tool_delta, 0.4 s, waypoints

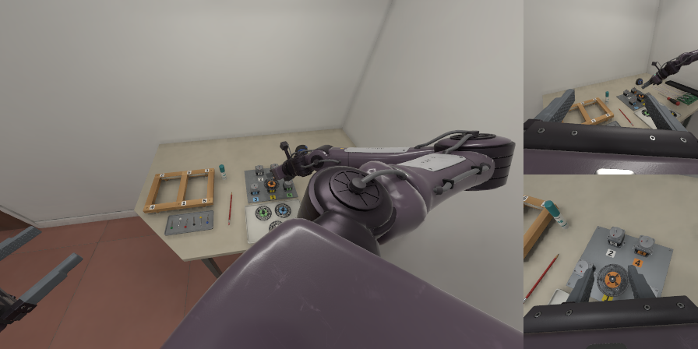R 56 570 525, -40 75 53, 82 3 58, 52. L -392 331 116, 39 8 92, 92 6 -40, 110. Camera 715, 0 74 67, 100 0 0

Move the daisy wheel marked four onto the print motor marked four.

R476503524500495495500 L500500500500500500500
